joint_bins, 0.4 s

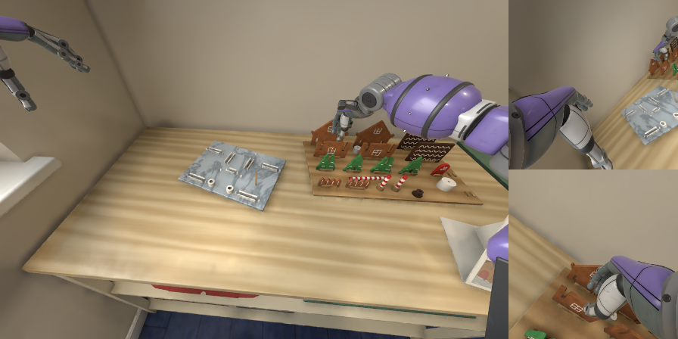R joints 84 76 -63 78 62 -53 38, 544 -549 122, 0 1 -100, 88 -48 0, 26, tips 15 26 125, 24 68 125, 6 67 125, -10 40 66. L joints 107 33 -39 70 82 -80 -21, 650 151 374, 17 -20 -97, -63 74 -26, 96, tips 15 12 123, 21 -106 124, 4 -106 125, -13 -107 122. Torso joints 428. Base. Camera 161 -34 511, 64 -30 -71, -43 -91 0

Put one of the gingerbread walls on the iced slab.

122 125 126 125 122 134 134 70 128 128 128 128 128 128 128 128 128 128 128 128 128 128 128 128 128 128 128 255 128 128 128 128 128 128 128 128 128 128 128 128 128 128 128 128
